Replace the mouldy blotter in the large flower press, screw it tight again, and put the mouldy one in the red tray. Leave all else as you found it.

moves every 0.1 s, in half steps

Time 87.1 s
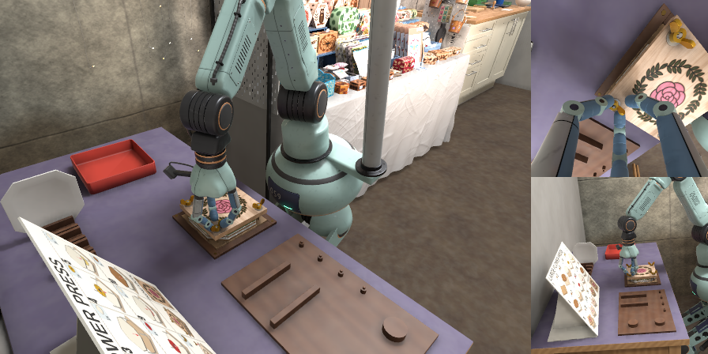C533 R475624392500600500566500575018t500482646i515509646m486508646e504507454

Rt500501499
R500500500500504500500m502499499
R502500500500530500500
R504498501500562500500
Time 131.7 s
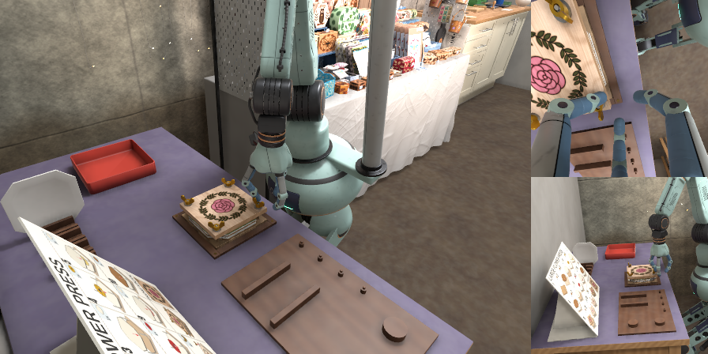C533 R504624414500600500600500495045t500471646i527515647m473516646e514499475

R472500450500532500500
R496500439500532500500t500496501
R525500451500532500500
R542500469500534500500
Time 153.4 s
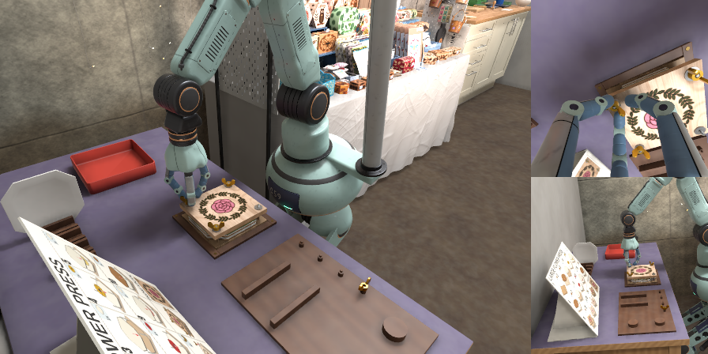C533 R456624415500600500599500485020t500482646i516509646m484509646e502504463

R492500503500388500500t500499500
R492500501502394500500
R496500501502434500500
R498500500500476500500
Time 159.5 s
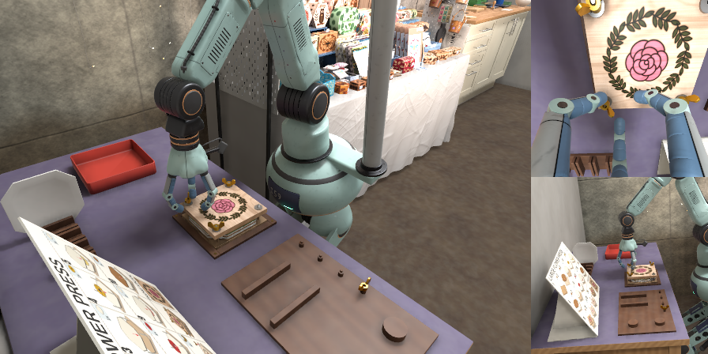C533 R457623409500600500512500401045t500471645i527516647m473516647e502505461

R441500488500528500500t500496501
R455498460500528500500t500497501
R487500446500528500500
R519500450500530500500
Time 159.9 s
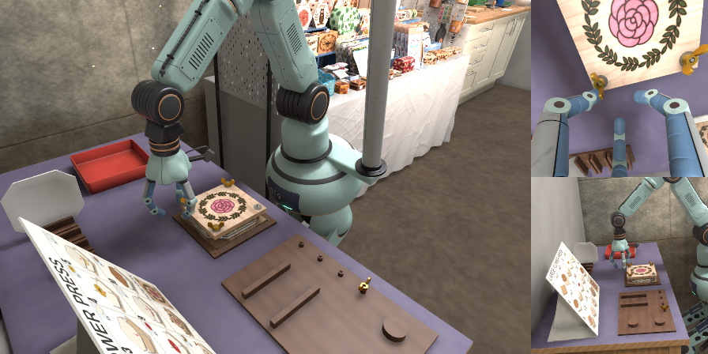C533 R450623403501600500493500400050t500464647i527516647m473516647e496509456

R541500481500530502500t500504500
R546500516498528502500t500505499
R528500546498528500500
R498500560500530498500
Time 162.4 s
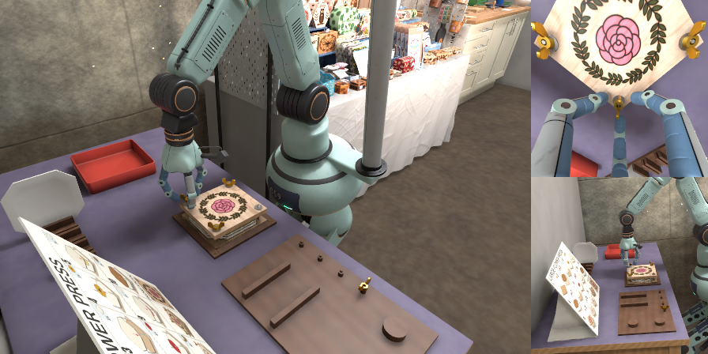C533 R455623413500600500442500418038t500473647i524514647m477514647e501505462

R500504500500436500500t500504499i495497499m504497499
R500502500500438500500t500505500i496498500m504498500
R500502500500460500500t500505500i496497500m504498500
Ri496498500
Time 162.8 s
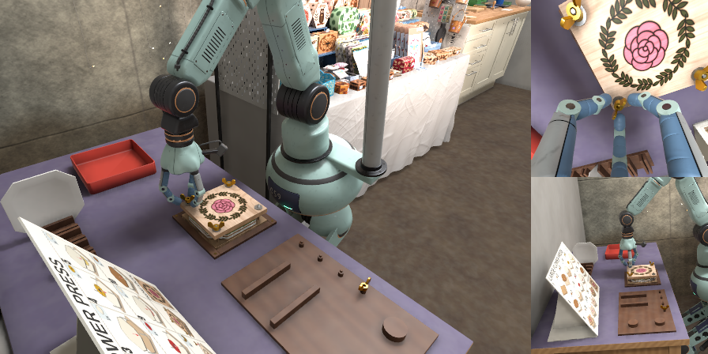C533 R455624413500600500479500402028t500478647i519511647m481511646e501505462

Rt500505500i496498500m504498500
Rt500505500i495498500m504498500
Rt500505500i496498500m504498500
Rt500505500i496497500m504497500
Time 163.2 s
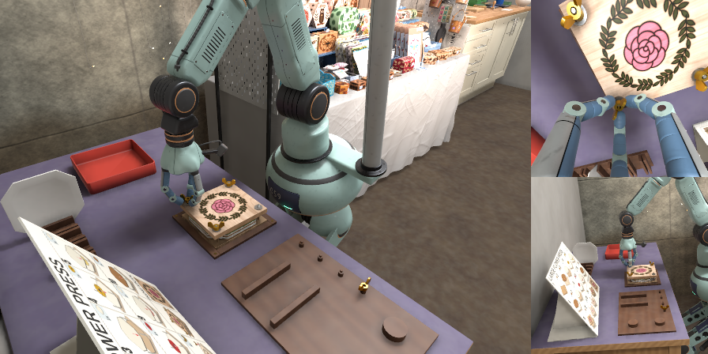C533 R455624413500600500480500402017t500484647i514509647m485509647e501505462

Rt500505500i496497500m504497500
Rt500500499i498498500m502499500
Rt500504498i496497498m504498498
Rt500507496i492495495m507495495
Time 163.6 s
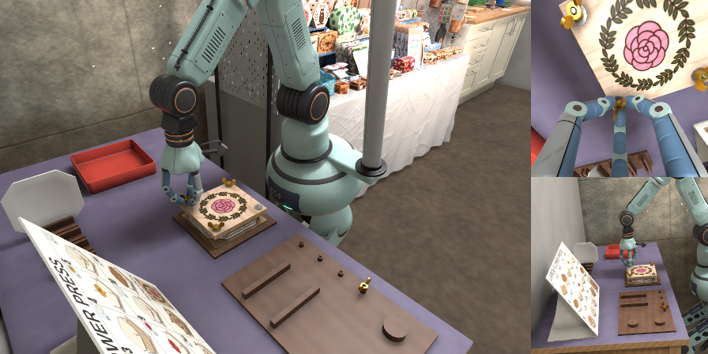C533 R455624413500600500480500402012t500486647i512507647m488508646e501505462

Rt500510495i490494493m510493494
R500498500i491494494m508493495
R500496500t500510496
R500492500t500507497i496496498m503495498
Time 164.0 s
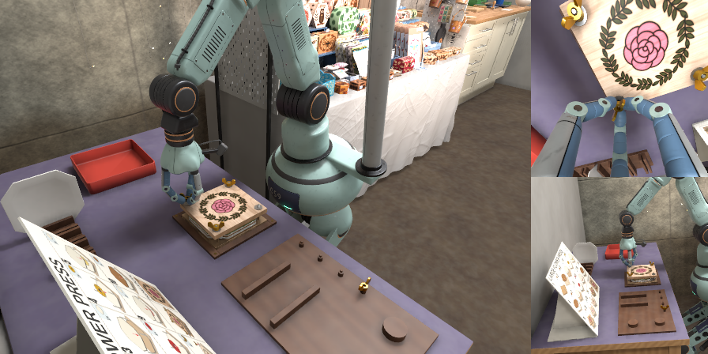C533 R455623413500600500480500402009t500487646i510506645m489508645e501505462

Ri497496498
hold
hold
R500488500
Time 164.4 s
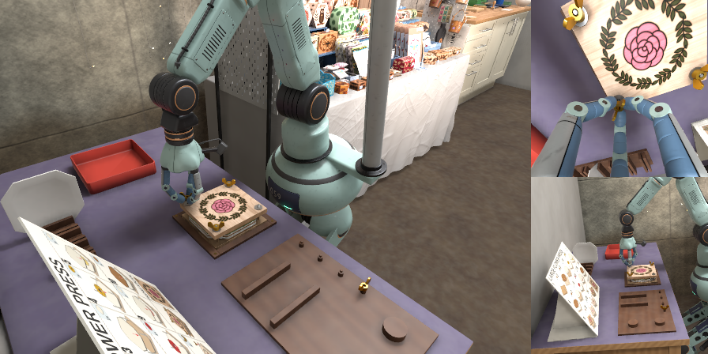C533 R455622413500600500480500402010t500487646i510507645m489508646e502504463

R502476498
R517474492500494500500
R535478482500488500500
R559486468500480500500
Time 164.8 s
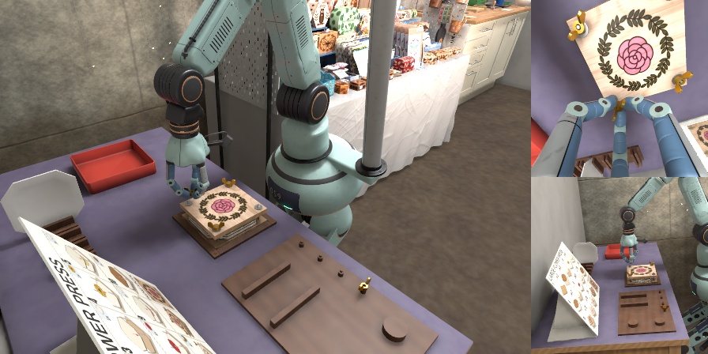C533 R460617410500600500486500401010t500487646i510507645m489508646e505503465

R583496455500472500500
R600500447500466500500i497495498m503494497
R611500440500462498500t500508496i496494497m504493497
R613500438500460498500t500509496i495494497m505492496
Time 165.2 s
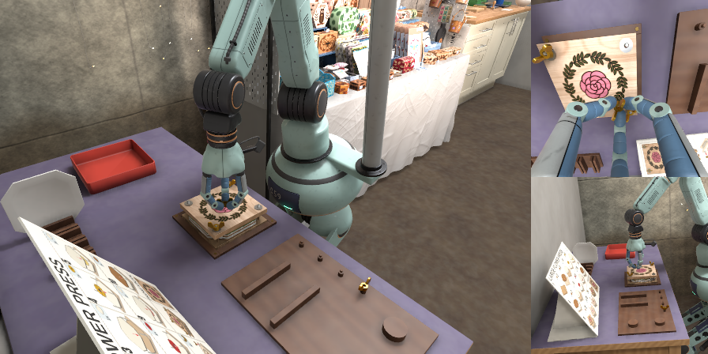C533 R479617400500600500508500400010t500487646i510507646m489507645e509502464

R615500437500458498500t500510495i494493496m506492496
R615500437500460498500
R615500437498460498500m506492496
R615502437498460498500i495494497
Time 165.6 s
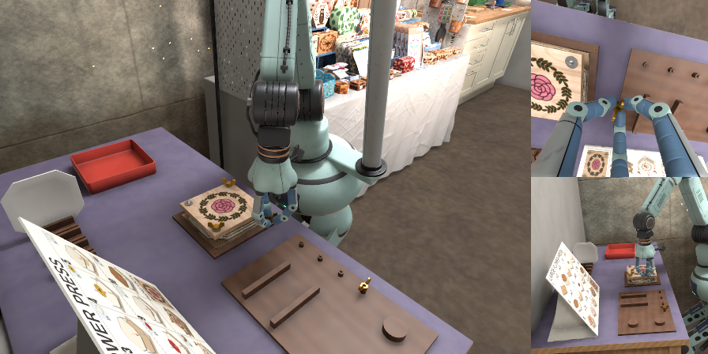C533 R504617386499600501537501407009t500487646i509506645m489507646e512504458

R615502437498460498500
R615506437500462498500
R609512440500466498500
R594526448498478498500
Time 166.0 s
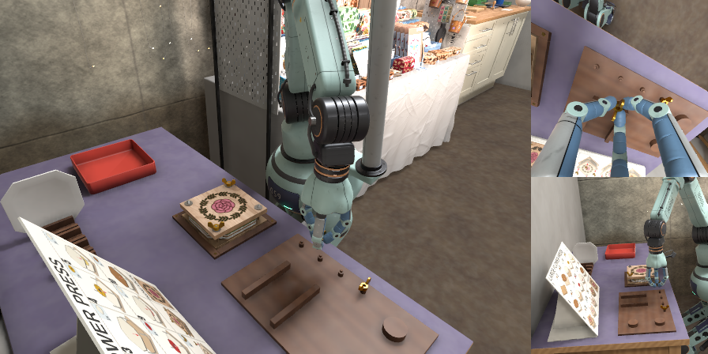C533 R532619372499600501563501423009t500487646i509506646m489507646e518508446

R572536461498490498500
R548532474
R528522484t500509496i498495498m504492497
R511510493t500508496i499496498m503493497
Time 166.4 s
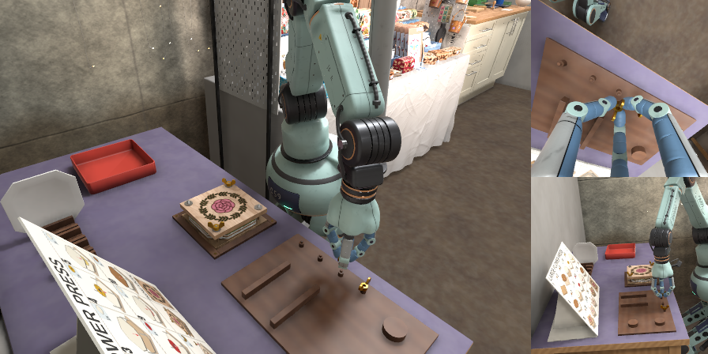C533 R541625367500600500565500424009t500486647i510506646m488507646e523512437

R502504498i500496499m503494498
hold
hold
hold
R500502502
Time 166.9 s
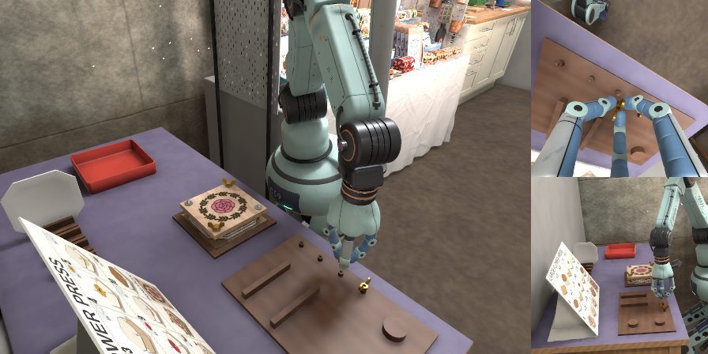C533 R541625367500600500565500424010t500486647i510506646m488507646e523513437

R499506504
R499508504500498500500
R500510502
R500510502
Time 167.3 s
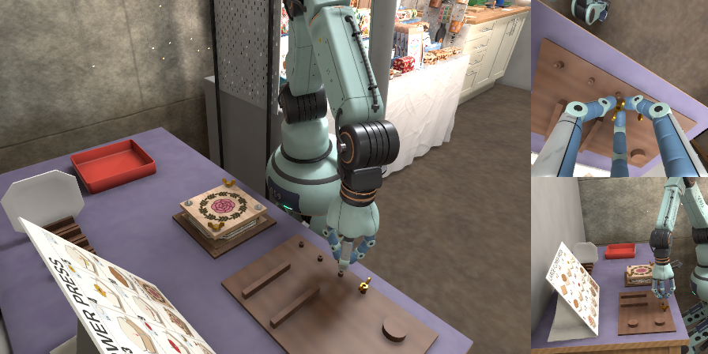C533 R541627367500600500566500425010t500486647i510506646m488507646e523513436

R500512500
R500512500
R500512500
R500510500
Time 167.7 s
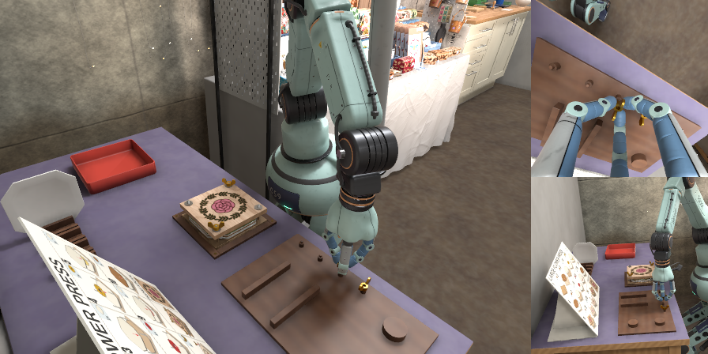C533 R541629368500600500566500425010t500486647i510506646m488507646e523514435

R500510500
R500510500
R500508500
R500508500
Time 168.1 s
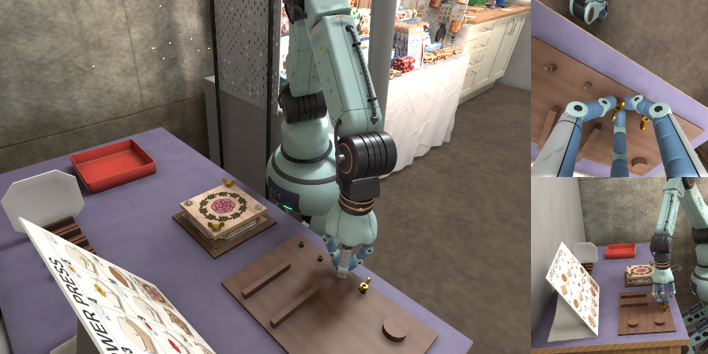C533 R541631368500600500566500425010t500486647i510506646m488507646e523514434

R500508500
R500506500
R500500500
Rt500509496i498495498m504493497
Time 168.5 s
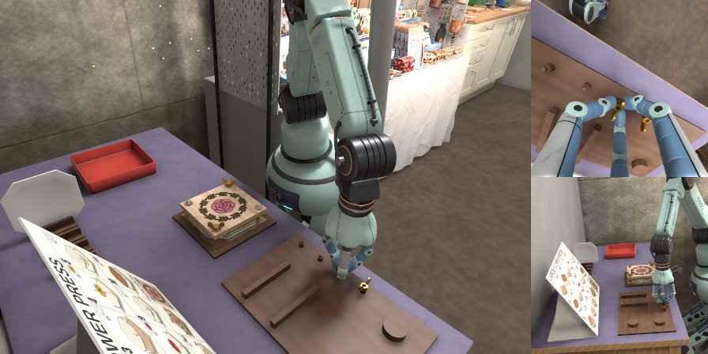C533 R541632368500600500566500425010t500486646i510506646m489507646e523515434

hold
hold
hold
hold
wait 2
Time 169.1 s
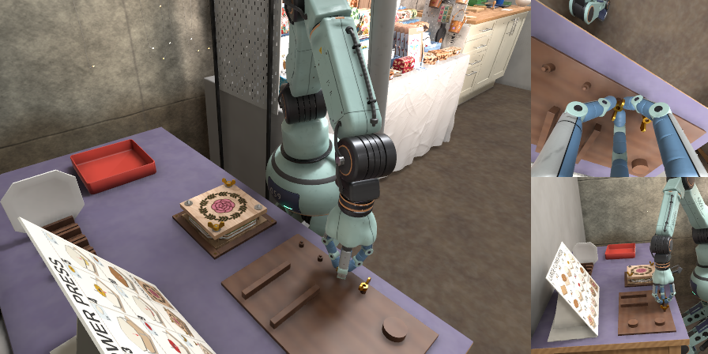C533 R541632368500600500566500425010t500486647i510506646m489507646e523515434

R498500498
R498502498
R502502498i499496499m502494498
hold
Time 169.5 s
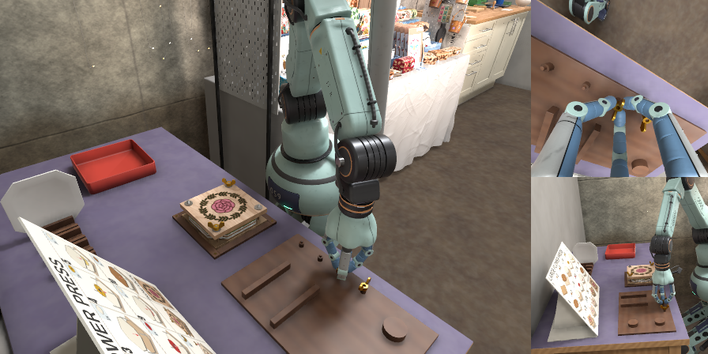C533 R541632367500600500566500425010t500486647i510506646m489507646e523515433

R504500501
R502500502
R501502504m504494497
R499502504t500510495i498495498m505493496
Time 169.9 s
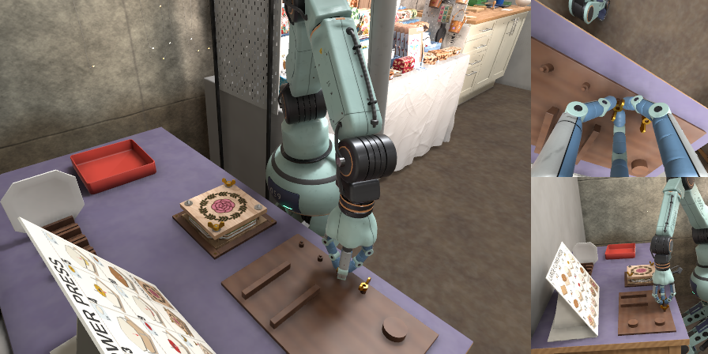C533 R541632368500600500566500425010t500486647i510506646m488507646e523515434

R497502504t500511494i497494497m506492495
Rt500512494
R498502502t500511495
R498502500
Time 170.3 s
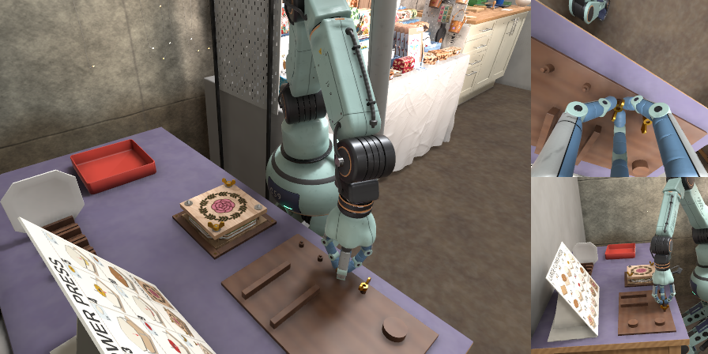C533 R541633368500600500566500425009t500487646i510506645m489507645e523515434

R498502498
R500502498t500508496i500496499m503493498
R502500500m503494498
hold
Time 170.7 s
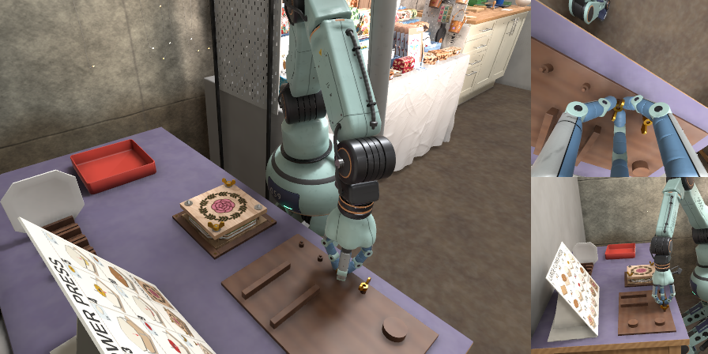C533 R541633368500600500566500425010t500487646i510506646m488507646e523515433

hold
Rt500509496
R500502500
R500502500500502502500
R500502500
hold
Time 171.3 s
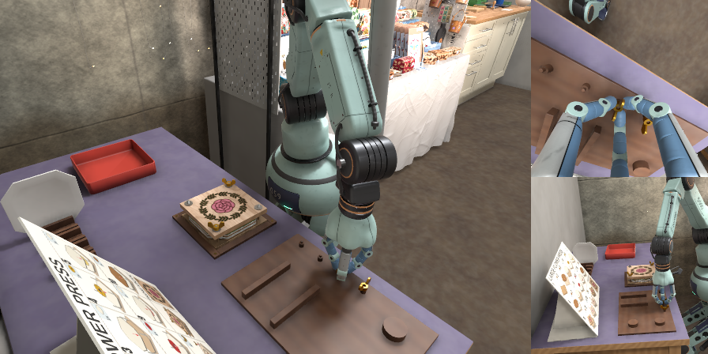C533 R541633368499600500565500424010t500487646i510506646m488507646e523515433

hold
Rt500505497i500497499m502496498
Rt500501500i500499500m500499500
Rt500498500i501501500m499501500
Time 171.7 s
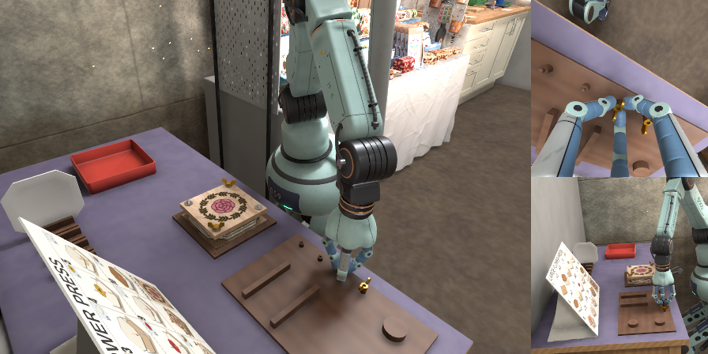C533 R541633368499600500565500424011t500486647i510506646m488508646e523515433

Rt500497500i503502500m497502500
Rt500493499i507504500m493503500
Rt500490500i510505501m489505501
Rt500493500m493503501
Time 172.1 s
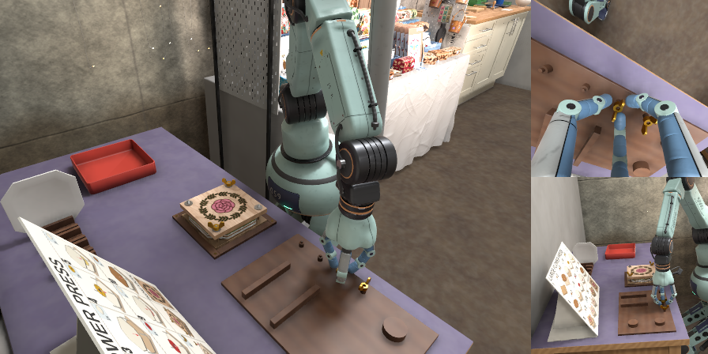C533 R541633368499600500565500424027t500477646i518510646m481512646e523515433

hold
Rt500498500i503502500m498501500
R500498500i502501500
R500492500
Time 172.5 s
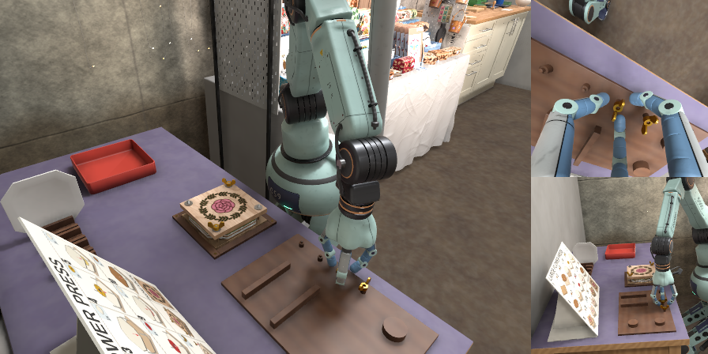C533 R541633368499600500565500424034t500475647i522513646m478513646e523515433

R500482500
R498474502500502498500
R495468505500510498500
R486466512500524500500t500505500i496498500m504497500
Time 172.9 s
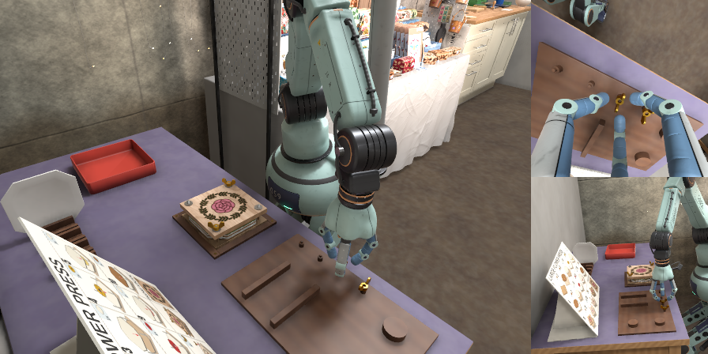C533 R540627368500600500561500421035t500474647i522513647m478513646e522513436

R474472525500544500500
R463480537500564500500t500505500i496498500
R453480546500586500500t500504500i496497500m504498500
R446476555500600500500t500505498i493496497m507496497
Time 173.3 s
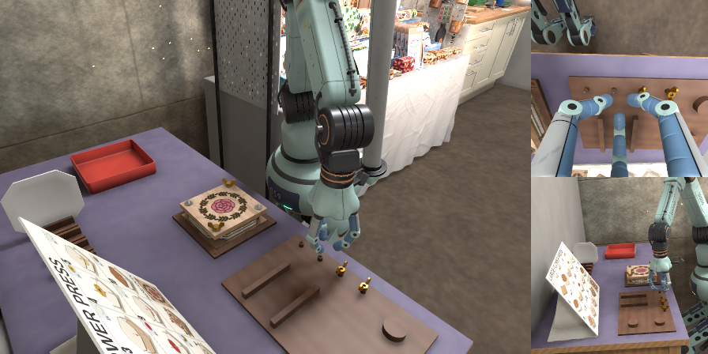C533 R533623375500600500521500402025t500480647i518510647m482510646e519508445

R439476562500608500500t500501500i499499500m501500500
R433478566500608500500t500506497i492495496m508496496
R426484573500608500500t500499501i502501501m498501501
R421492580502610500500t500504498i494497497m506496497
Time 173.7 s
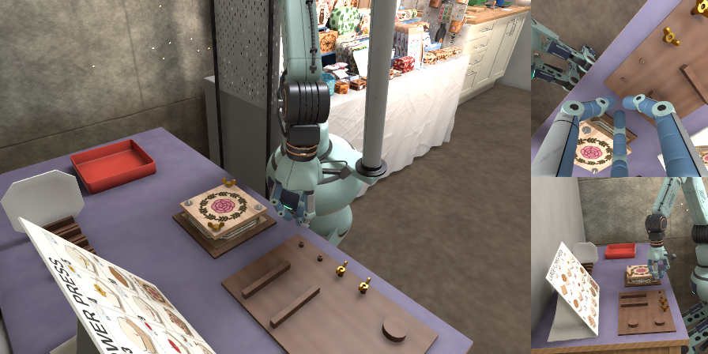C533 R516618392500600499435500424015t500484645i513507645m487508645e514502460

R418498584502608500500t500497502i503502502m496502502
R414500585502606500500t500502499i496498499m503498499
R409502591502606502500t500497502i504502503m496502503
R409502591502604502500
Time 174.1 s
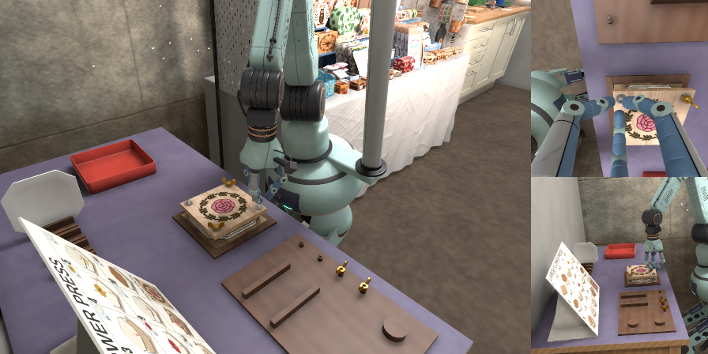C533 R497618411500600500400500494015t500483646i513507646m486508646e514499474

R412502587502604502500i504502502m497502502
R418502582502598502500
R428502571502586502500
R442500559502568500500
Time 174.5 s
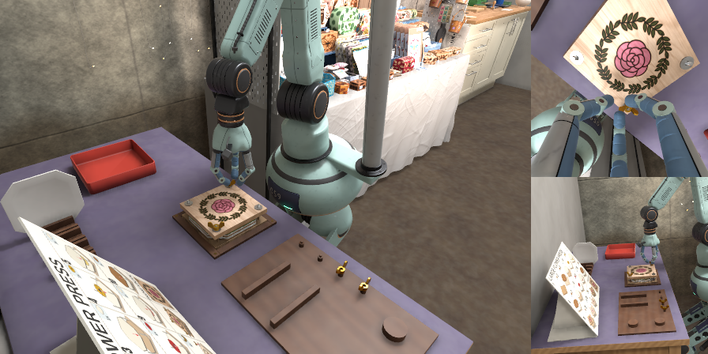C533 R480618428501600500419501558020t500482647i515509647m485509647e518498481

R461500537502544500500
R477500521502526502500
R489502507502512502500
R498500502
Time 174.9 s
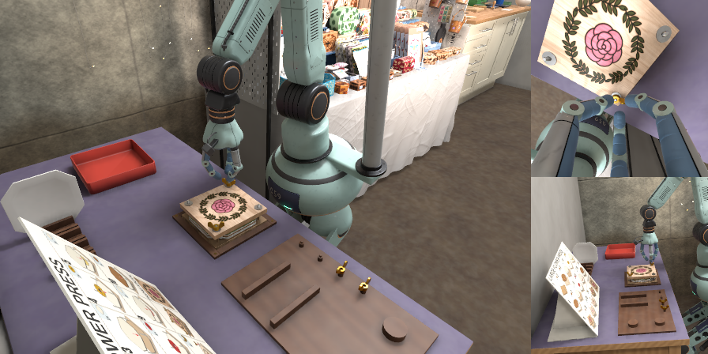C533 R476618432500600500431500572020t500482647i516509647m484509647e519497481

hold
R500500500
hold
hold
R500512498500492500500
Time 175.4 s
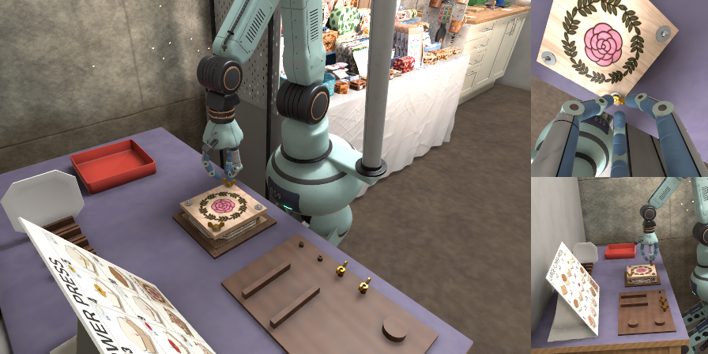C533 R476618432500600501430500572020t500482647i516509647m484509647e519497481

R500522498498486500500
R500524498498484500500
R500520500500480500500
R502514498500454500500
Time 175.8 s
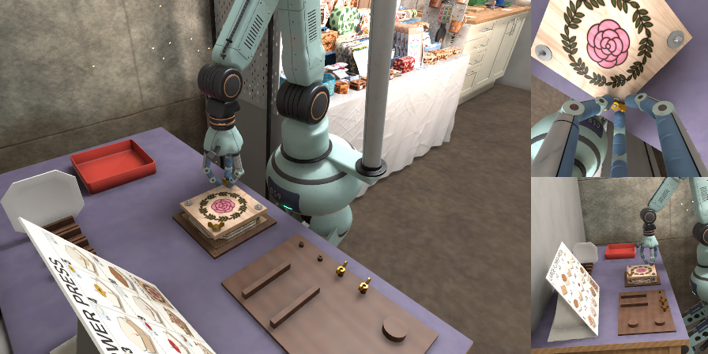C533 R476623432500600500422500563020t500482647i516509647m484509647e516498478

R503506494500428500500
R503502494500424500500
R503500496500430500500
R504500499500428500500
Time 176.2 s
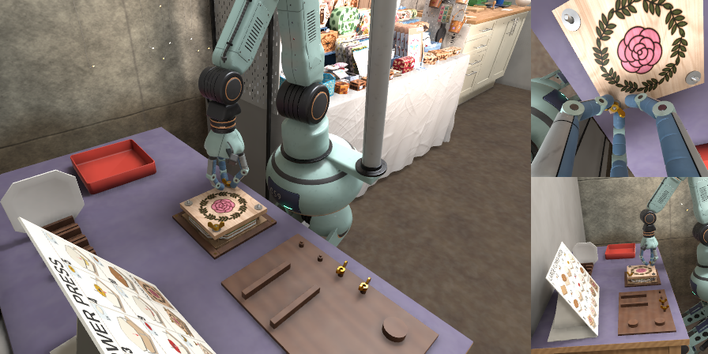C533 R477624431500600500401500515021t500482647i516509647m483509647e516498478

R506500499500424500500
R506500499500414500500
R506500501502404500500m502500499
R508500501502398500500
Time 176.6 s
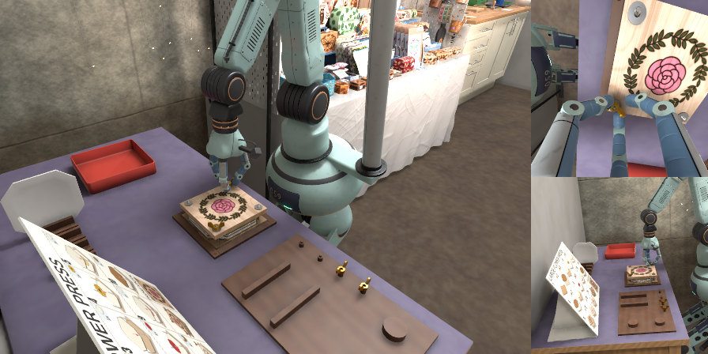C533 R478624430500600500412500453020t500482647i516509647m484509647e516498478

R508500501500396500500t500500499
R508500503500394500500
R503500506500398500500
R496500499500522500500m510500498
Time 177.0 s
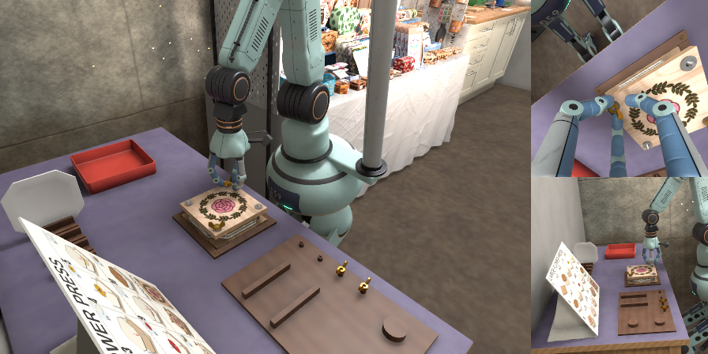C533 R480624431499600500460500408023t500482646i516509647m479508648e517498479

Rt500500501m509501498
R498500498m509500498
Rm507501498
hold
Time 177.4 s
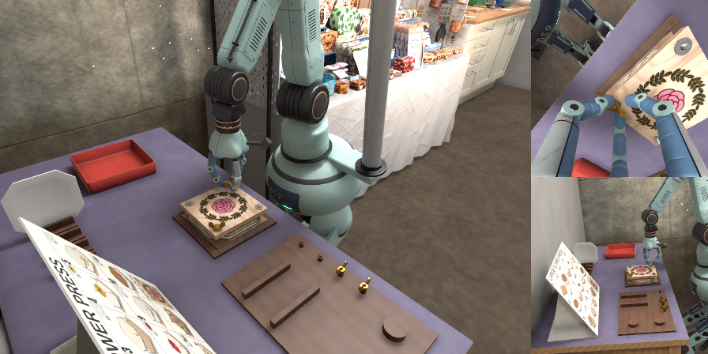C533 R479624431499600500443500418019t500482647i516509647m485509647e517498479

R500500500500496500500m505500498
R502500500500478498500
R504498503500458498500t500499500m504500498
R504498503500442500500
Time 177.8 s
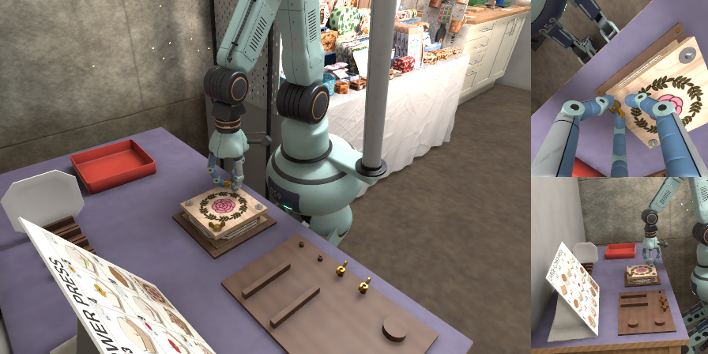C533 R479624431500600500452500412020t500483647i516509647m484509647e517498479

R503500504500428500500
R503500506500416500500m510500497
R501500506500412500500m512501497
R503500504500430498500m509500497
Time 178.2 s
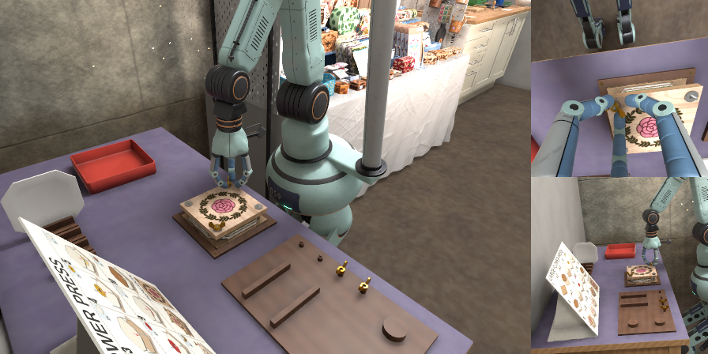C533 R480623432500600500505500400020t500482646i516509647m483509647e518498480

R502498502500452500500m509500497
R500500502500464500500m513501496
R500500502502464500500
R500500500500510500500t500498500m515501495
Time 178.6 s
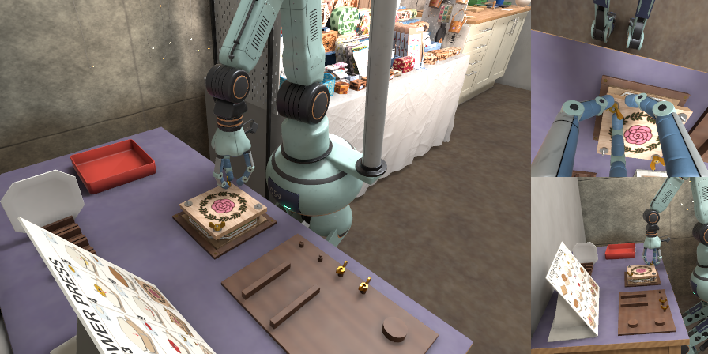C533 R480623433500600500543500410023t500482646i516509647m479508648e518498480

Rm516501495
Rm516501495
Rm515501495
Rt500499501m515501495
R502500500500502500500t500499500i498499499m508500497
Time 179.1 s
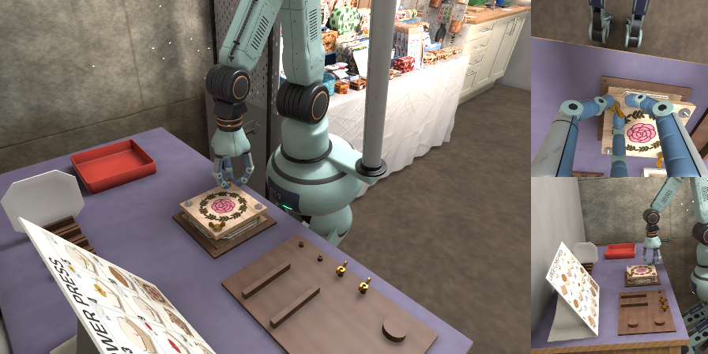C533 R480623432500600499532499405021t500482646i516509647m482509647e518498480

R502500498502510500500t500501500i496498499m506499498
R500500498502516500500i496498498m505499498
R500500498500524498500
R500498498500532500500i499500499
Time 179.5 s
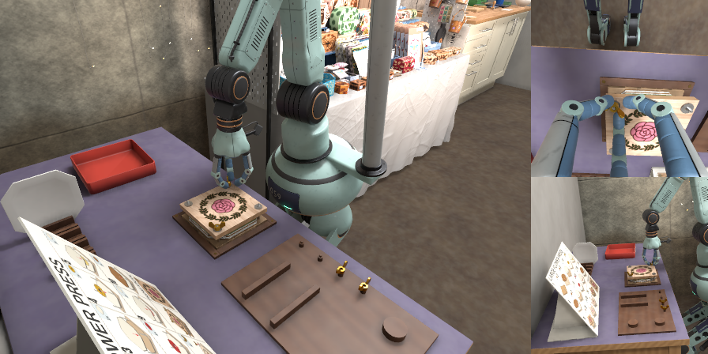C533 R480623432500600500521500402018t500482646i512507645m483509647e518498480

R500500498500536500500t500498500i503502501m502500499
R500500498500538500500t500495500i507504501m497502500
R498500498500544500500t500493500i509505501m495503500
R498500498500542500500i507504501
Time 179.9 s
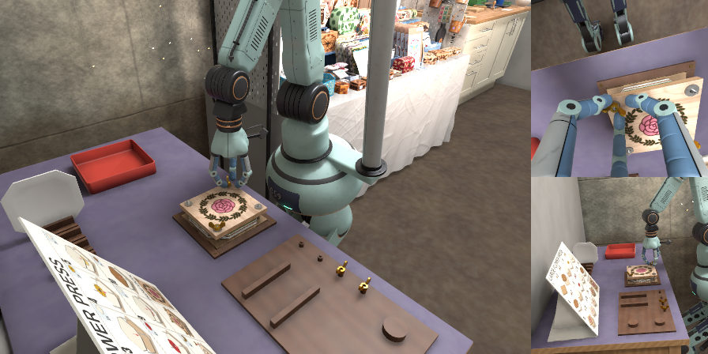C533 R480623431500600500491500400026t500478646i517510646m482510646e517498479

R500500498500524500500
R500500500
hold
hold
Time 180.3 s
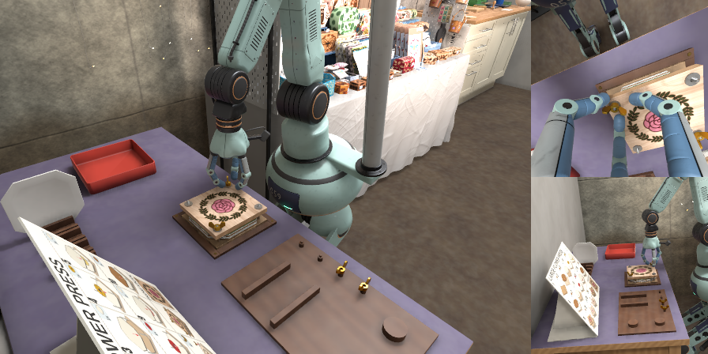C533 R480623431500600500481500402033t500475646i521512647m479512646e517498479

R498500498500532500500
R496498497500564500500
R498490498498586500500
R500480498498596500500t500504500i496497500m504498500
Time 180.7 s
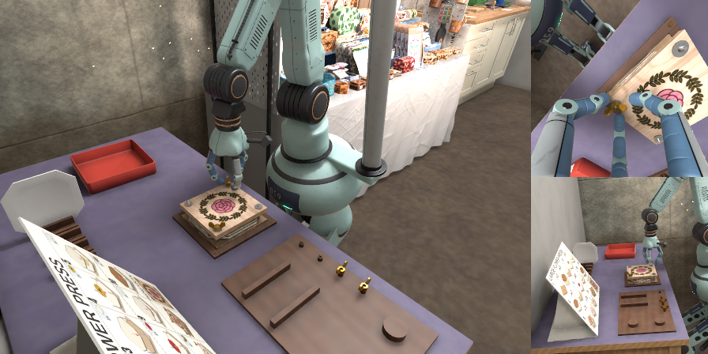C533 R479622431500600500436500423033t500475646i521512647m479512646e517498480

R500476500500600500500
R500476500500602500500t500504500i495497500m504498500
R498486502500602500500i499500500m501499500
R497494504500602500500t500507497i490495495m510495495
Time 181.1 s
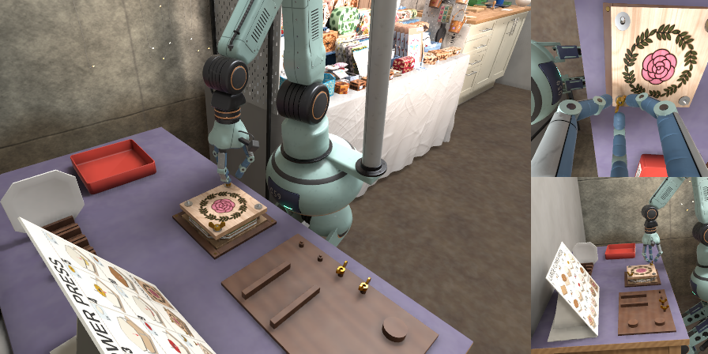C533 R479618431500600500401500488023t500480646i517510647m483510646e520497483

R496500503500604500500t500502500i499500500m502499500
R493500505500602500500t500508497i488493494m511494495
R491500507500602500500t500514493i481489488m518489489
R491500507500602502500t500501500i498499499m502499499
